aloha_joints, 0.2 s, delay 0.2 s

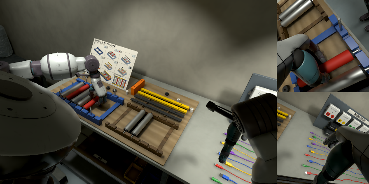R joints 105 59 -45 126 -111 102 -126, 635 -256 320, 0 0 -100, 100 0 0, 119, tips 21 -14 152, 30 130 154, 6 130 155. L joints 95 81 -69 105 97 -81 -54, 584 519 62, -9 39 -92, -23 89 40, 32, tips 22 -31 153, 30 -83 155, 6 -84 155. Torso joints 412. Base. Camera 128 -288 795, 59 55 -59, 72 -70 6
[1.667, 1.422, -1.196, 1.833, 1.686, -1.405, -0.945, 0.27, 0.022, -0.031, 0.153, 0.030, -0.083, 0.155, 0.006, -0.084, 0.155, 1.829, 1.037, -0.786, 2.193, -1.931, 1.775, -2.196, 1.00, 0.021, -0.014, 0.152, 0.030, 0.130, 0.154, 0.006, 0.130, 0.155, 0.412, 0.000, 0.000, 0.000]

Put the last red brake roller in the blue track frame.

[1.704, 1.409, -1.153, 1.846, 1.703, -1.478, -0.909, 0.35, 0.022, -0.026, 0.154, 0.030, -0.088, 0.155, 0.006, -0.089, 0.155, 1.828, 1.038, -0.785, 2.192, -1.931, 1.774, -2.197, 1.00, 0.021, -0.014, 0.152, 0.030, 0.130, 0.154, 0.006, 0.130, 0.155, 0.412, 0.000, 0.000, 0.000]
